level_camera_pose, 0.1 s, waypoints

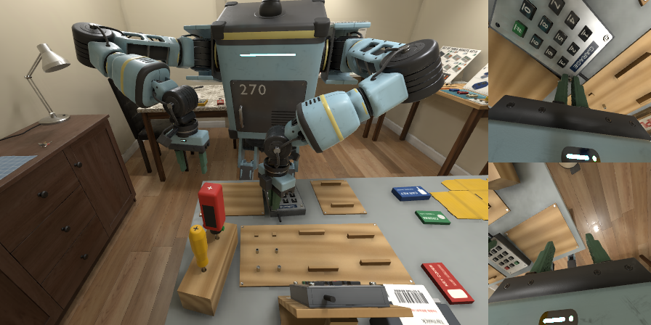R -167 375 570, 1 100 0, -97 1 24, 60. L 78 467 502, -1 100 0, 50 0 -87, 8. Base. Camera 510, -1 53 85, 100 3 0
R458594392501600500403501524060 L519617376499600500550500413008 B500500500

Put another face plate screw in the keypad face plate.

R458594392501600500403501525060 L519618376500600499550499413008 B499500500
